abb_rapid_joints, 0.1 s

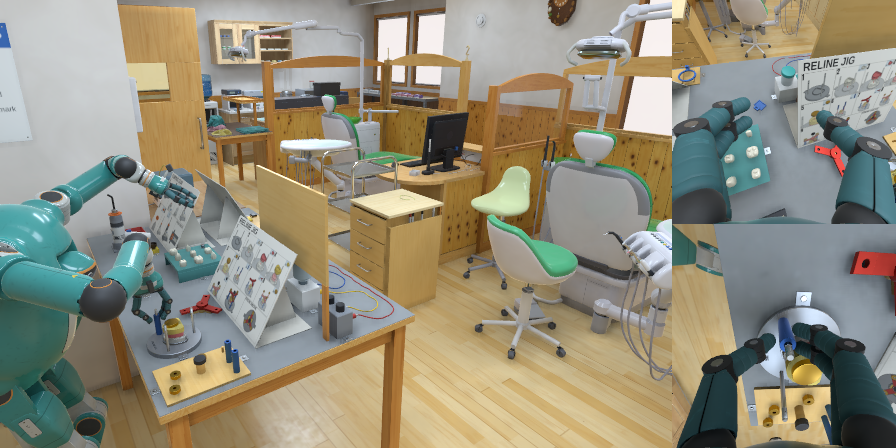R joints 82 58 -65 129 82 -90 66, 359 -125 68, 7 2 -100, 92 38 8, 19, tips 0 -18 145, 12 17 147, -12 19 146. L joints 88 84 -45 138 -118 83 -13, 485 215 312, 82 -5 -57, -3 -100 5, 73, tips 0 46 145, 12 -45 147, -12 -44 147. Torso joints 467. Base. Camera 549 -1422 801, 26 90 -35, 96 -28 -1
T_ROB_R: MoveAbsJ [82.2,58.1,-65.1,129.5,82.2,-90.2,65.7], vmax, fine, tool0;
T_ROB_R: g_MoveTo 18.9;
T_ROB_R: Set_thumb [0.0,-18.0,145.2];
T_ROB_R: Set_index [11.5,17.2,146.8];
T_ROB_R: Set_middle [-11.5,18.9,146.4];
T_ROB_L: MoveAbsJ [88.3,84.1,-45.2,137.6,-117.6,82.6,-12.6], vmax, fine, tool0;
T_ROB_L: g_MoveTo 72.8;
T_ROB_L: Set_thumb [0.0,45.6,145.4];
T_ROB_L: Set_index [11.5,-44.5,146.7];
T_ROB_L: Set_middle [-11.5,-44.1,146.6];
Set_torso [467.5];
Set_base [0.0,0.0,0.0];

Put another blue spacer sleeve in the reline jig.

T_ROB_R: g_MoveTo 24.3;
T_ROB_R: Set_thumb [0.0,-20.7,145.2];
T_ROB_R: Set_index [11.5,21.0,146.8];
T_ROB_R: Set_middle [-11.5,20.2,146.3];
T_ROB_L: g_MoveTo 73.7;
T_ROB_L: Set_thumb [0.0,46.4,145.4];
T_ROB_L: Set_index [11.5,-45.4,146.7];
T_ROB_L: Set_middle [-11.5,-44.4,146.6];
Set_base [-0.1,0.0,0.0];
